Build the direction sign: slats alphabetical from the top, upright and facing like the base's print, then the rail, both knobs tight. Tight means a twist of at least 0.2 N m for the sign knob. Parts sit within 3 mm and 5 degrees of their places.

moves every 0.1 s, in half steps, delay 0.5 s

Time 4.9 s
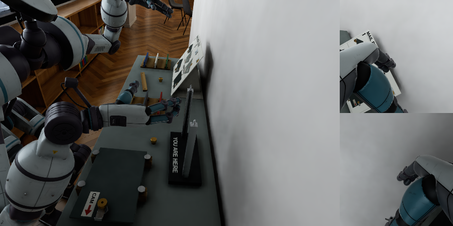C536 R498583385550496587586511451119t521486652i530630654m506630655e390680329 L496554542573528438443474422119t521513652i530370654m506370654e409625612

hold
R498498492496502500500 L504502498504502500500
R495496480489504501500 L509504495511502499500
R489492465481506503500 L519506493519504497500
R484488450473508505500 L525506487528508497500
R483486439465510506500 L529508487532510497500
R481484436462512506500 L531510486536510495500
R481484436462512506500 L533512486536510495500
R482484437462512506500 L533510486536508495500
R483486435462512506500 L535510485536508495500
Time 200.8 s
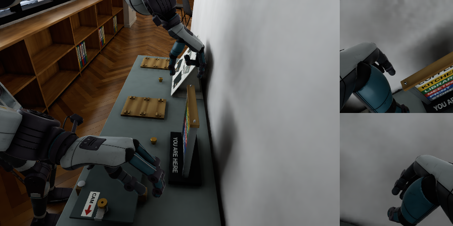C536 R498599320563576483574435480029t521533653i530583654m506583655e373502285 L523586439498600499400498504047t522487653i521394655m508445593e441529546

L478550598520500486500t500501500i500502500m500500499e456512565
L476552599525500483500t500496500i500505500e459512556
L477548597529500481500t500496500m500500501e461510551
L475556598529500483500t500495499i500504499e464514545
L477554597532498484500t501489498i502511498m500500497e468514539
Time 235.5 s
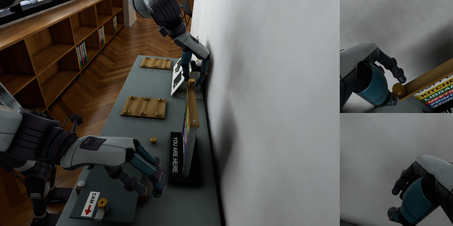C536 R498599320562576483574435480029t521533653i530583654m506583655e373502285 L530591431500600500400500503008t508463653i536423655m509445588e445521532

Lt499489499i502511498
Lt498490498i503511497
Lt497489498i504511497
Lt496489498i505512497
Lt496488498i505512497
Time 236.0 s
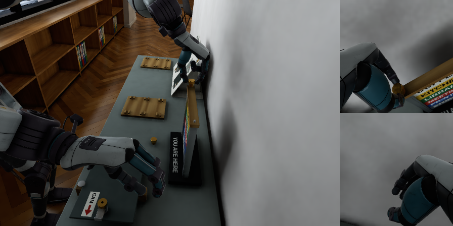C536 R498599320562576483574435480029t521533653i530583654m506583655e373502285 L530591430500600500400500503010t521464653i523423656m509445588e445521532

Lt496486498i505513497
Lt497486498i504514497
Lt498486499i502514497
Lt501487499i500513497
Lt497498500i503502499
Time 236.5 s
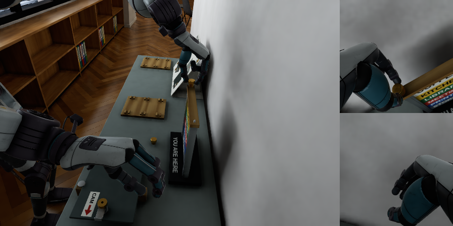C536 R498599320562576483574435480029t521533653i530583654m506583655e373502285 L530591430500600500400500503008t515463653i530424656m509445588e445521532

L501504502t496501500i504499500
Lt496503500i503498500
Lt501506500i499495500
Lt508509500i492492500
Lt515509500i486491500
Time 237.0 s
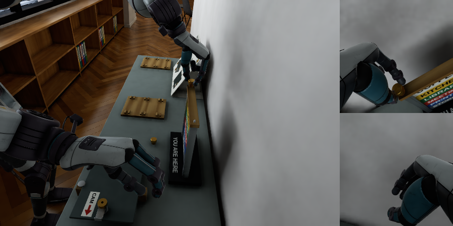C536 R498599319562576483574435480029t521533653i530583654m506583655e373502285 L530591430500600500400500503000t506456653i538430656m509445588e445521532

Lt515507500i486493500
Lt510501499i491500499
Lt505494499i497507499
Lt502488498i500512498
Lt499489498i501512498
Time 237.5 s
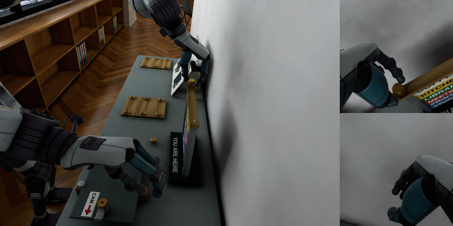C536 R498599320562576483574435480029t521533653i530583654m506583655e373502285 L530591430500600500400500503012t511465654i533421656m509445588e445521532

Li502511497
Lt497489498i503511497
Lt497489498i505511497
Lt496488498i505512497
Lt496487498i505513497
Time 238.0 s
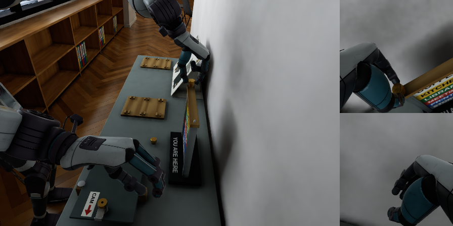C536 R498599320562576483574435480029t521533653i530583654m506583655e373502285 L530591430500600500400500503010t521464653i524423656m509445588e445521532

Lt496486498i504514497
Lt498486499i503514497
Lt499486499i501514497
Lt496496500i503504500
Lt496500500i504500500
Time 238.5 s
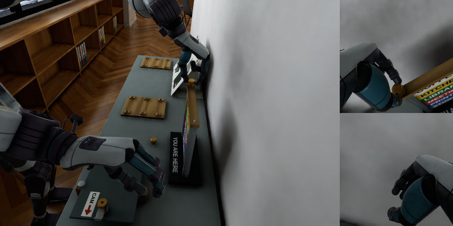C536 R498599320562576483574435480029t521533653i530583654m506583655e373502285 L530591430500600500400500503007t514462653i531424656m509445588e445521532

Lt495502499i504498499
Lt499504500i501496499
Lt505507500i495493500
Lt513509500i488491500
Lt516508500i485493500
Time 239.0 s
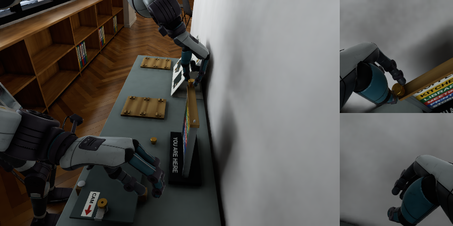C536 R498599319562576483574435480029t521533653i530583654m506583655e373502285 L530591430500600500400500503000t505457654i539429656m509445588e445521532

Lt513504500i489498500
Lt507497499i495504499
Lt503490498i499510498
Lt501488498i500512498
Lt498490498i501511498
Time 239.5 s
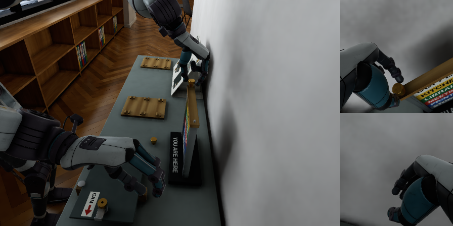C536 R498599320562576483574435480029t521533653i530583654m506583655e373502285 L530591430500600500400500503013t515466654i529420655m509445588e445521532

Lt498490498i503511498
Lt497489498i505511497
Lt496488498i505512497
Lt495487498i505512497
Lt496486498i505513497
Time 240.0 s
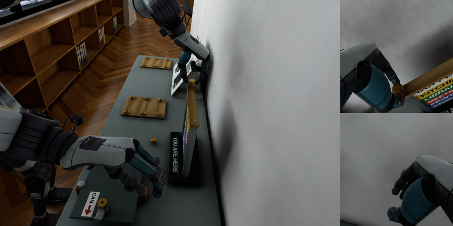C536 R498599320562576483574435480029t521533653i530583654m506583655e373502285 L530591430500600500400500503010t521464653i523423655m509445588e445521532

Lt497485498i504514497
Lt499486499i502514497
Lt501487499i499513497
Lt496498500i502502500
Lt495501500i504498500
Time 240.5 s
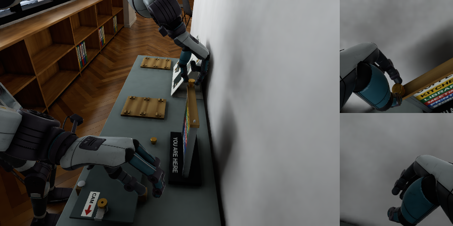C536 R498599319562576483574435480029t521533653i530583654m506583655e373502285 L530591430500600500400500503006t512461653i533425656m509445588e445521532

Lt496503500
Lt502506500i498494500
L500500500t510509500i491491500
Lt516510500i485491500
Lt515506499i487495499
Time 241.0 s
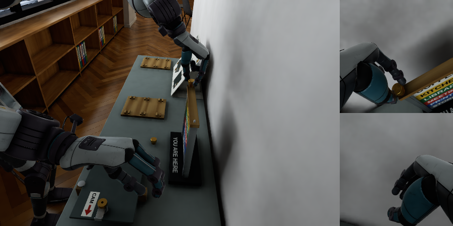C536 R498599319562576483574435480029t521533653i530583654m506583655e373502285 L530591430500600500400500503000t505457654i539430656m509445588e445521532

Lt509500499i492502499
Lt504492498i497508498
Lt502488498i500512498
Lt499489498i501512498
Lt498490498i502511498
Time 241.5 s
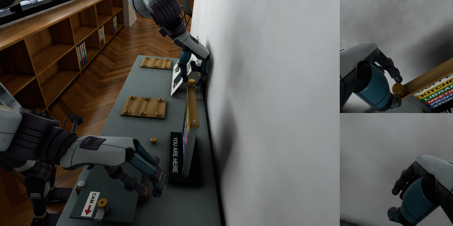C536 R498599320562576483574435480029t521533653i530583654m506583655e373502285 L530591430500600500400500503015t518467654i527419656m509445588e445521532

Lt497489498i504511497
Lt496489498i505511497
Lt496488498i506512497
Lt496486498i505513497
Lt496486499i504514497
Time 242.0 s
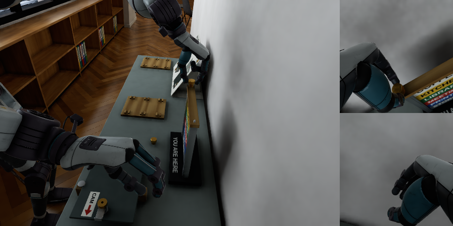C536 R498599320562576483574435480029t521533653i530583654m506583655e373502285 L530591430500600500400500503010t520464653i523423656m509445588e445521532

Lt498485499i503514497
Lt500486499i501514497
Lt497497500i503503500
Lt496501500i504499500
Lt496502500
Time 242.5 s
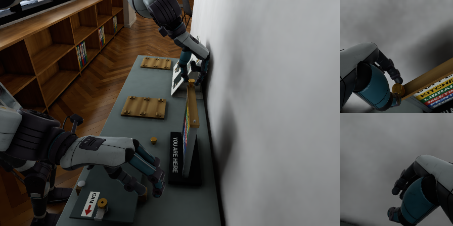C536 R498599320562576483574435480029t521533653i530583654m506583655e373502285 L530591430500600500400500503005t511461654i534426656m509445588e445521532

Lt499505499i500496499
Lt506508500i493492500
Lt514510500i487490500
Lt516508500i485493500
Lt511502499i490499499
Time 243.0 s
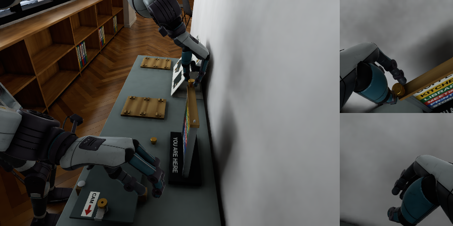C536 R498599320562576483574435480029t521533653i530583654m506583655e373502285 L530591430500600500400500503000t503458654i541429656m509445588e445521532

Lt506495499i496506499
Lt503489498i500511498
Lt502488498i501512498
Lt499490498
Lt498490498i503511497
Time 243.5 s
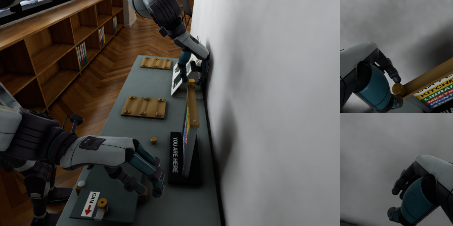C536 R498599320562576483574435480029t521533653i530583654m506583655e373502285 L530591430500600500400500503015t519468653i525419655m509445588e445521532

Lt496489498i504511497
Lt495488498i505512497
Lt495487498i505513497
Lt497486498i505513497
Lt498486499i504514497
Lt500486499i502514497
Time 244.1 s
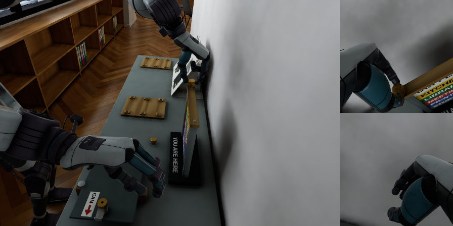C536 R498599320562576483574435480029t521533653i530583654m506583655e373502285 L530591430500600500400500503010t520464653i524423656m509445588e445521532

Lt501487499
Lt496499500i503501500
Lt495502500i504498500
Lt497504500i502496500
Lt504507500i497493500
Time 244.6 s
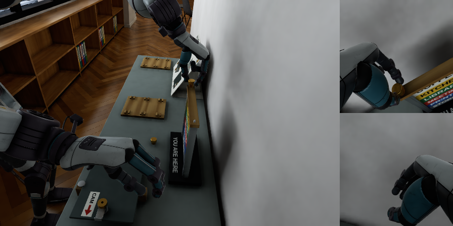C536 R498599319562576483574435480029t521533653i530583654m506583655e373502285 L530591430500600500400500503002t509459654i536428656m509445588e445521532

Lt511509500i489491500
Lt516509500i485492500
Lt513505499i488497499
Lt508498499i494503499
Lt503491498i498509498
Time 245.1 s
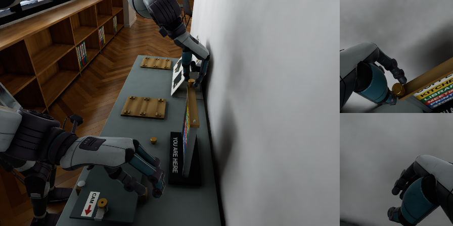C536 R498599320562576483574435480029t521533653i530583654m506583655e373502285 L530591431500600500400500503003t503459654i541427656m509445588e445521532

Lt502488498i500512498
Lt499489498i501511498
Lt498490498i502511498
Lt497489498i504511497
Lt496488498i505512497
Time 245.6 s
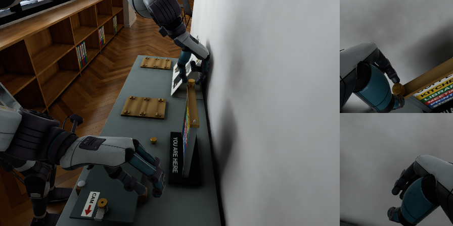C536 R498599320562576483574435480029t521533653i530583654m506583655e373502285 L530591430500600500400500503012t521466653i524421655m509445588e445521532

Lt495487498i506512497
Lt495486498i505513497
Lt496486498i504514497
Lt498486499i502514497
Lt501487499
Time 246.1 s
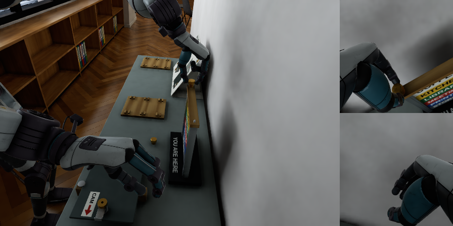C536 R498599319562576483574435480029t521533653i530583654m506583655e373502285 L530591430500600500400500503009t519464653i526423656m509445588e445521532

Lt497498500i503502500
Lt496501500i505499500
Lt496502500i504498500
Lt500505500i499495500
Lt508508500i492492500
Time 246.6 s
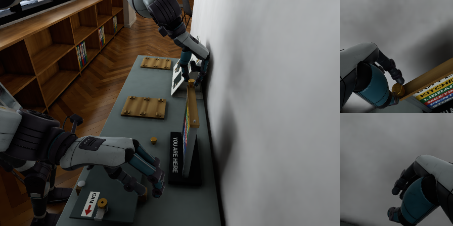C536 R498599319562576483574435480029t521533653i530583654m506583655e373502285 L530591430500600500400500503000t507458654i536429656m509445588e445521532

Lt515509500i486491500
Lt515508500i486494500
Lt510501499i491500499
Lt505494498i497507498
Lt502488498i500512498
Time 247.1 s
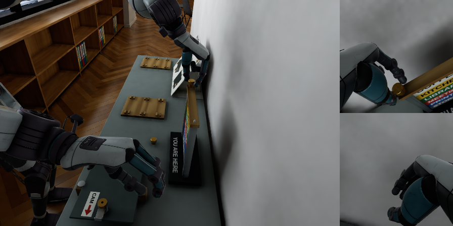C536 R498599320562576483574435480029t521533653i530583654m506583655e373502285 L530591431500600500400500503004t504460654i540426656m509445588e445521532

Lt499489498i501512498
Li502511498
Lt498489498i503511497
Lt497489498i505511497
Lt496488498i505512497
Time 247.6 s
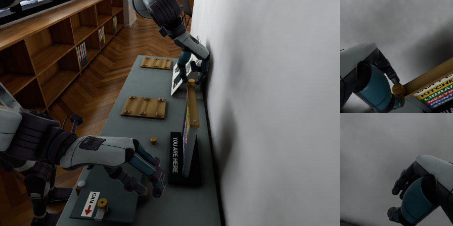C536 R498599320562576483574435480029t521533653i530583654m506583655e373502285 L530591430500600500400500503011t521465653i524422655m509445588e445521532

Lt496487498i505513497
Lt496486498i504513497
Lt498486499i503514497
Lt499486499i501514497
Lt496496500i503504500
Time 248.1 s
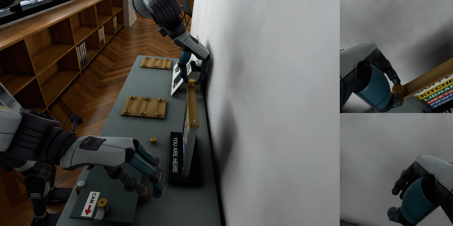C536 R498599320562576483574435480029t521533653i530583654m506583655e373502285 L530591430500600500400500503009t517463653i528423656m509445588e445521532

Lt496500500i504500500
Lt495502500i504498500
Lt499504500i501496500
L500500500t505507500i495493500
Lt513509500i488491500
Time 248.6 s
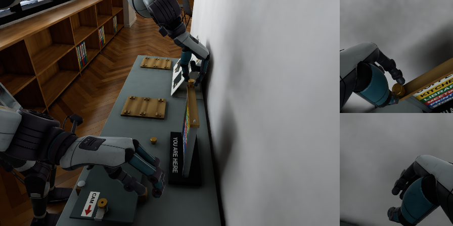C536 R498599319562576483574435480029t521533653i530583654m506583655e373502285 L530591430500600500400500503000t507457654i537430656m509445588e445521532

Lt516508499i485493499
Lt513504499i489498499
Lt507497499i495504499
Lt503490499i499510499
Lt501488498i500512498
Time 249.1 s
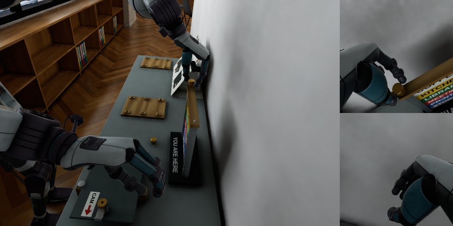C536 R498599320562576483574435480029t521533653i530583654m506583655e373502285 L530591431500600500400500503007t506462654i537424656m509445588e445521532

Lt498490498i501511497
Lt498490498i503511497
Lt497489498i504511497
Lt496488498i505512497
Lt495487498i505513497
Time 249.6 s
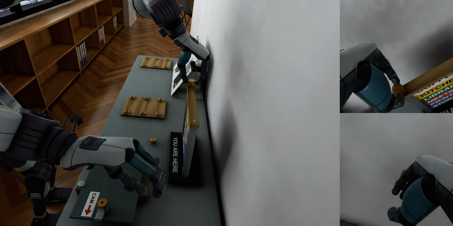C536 R498599320562576483574435480029t521533653i530583654m506583655e373502285 L530591430500600500400500503011t521465653i524422655m509445588e445521532

Lt495486498i505514497
Lt497486498i504514497
Lt499486499i502514497
Lt501487499i500513497
Lt496498500i503502500
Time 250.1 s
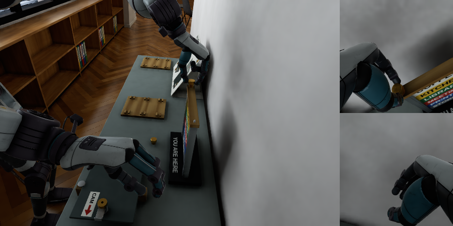C536 R498599320562576483574435480029t521533653i530583654m506583655e373502285 L530591430500600500400500503008t516463653i528423656m509445588e445521532

Lt495501500i505499500
Lt496503500i503497500
Lt502506500i498494500
Lt510509500i490491500
Lt516509500i486491500
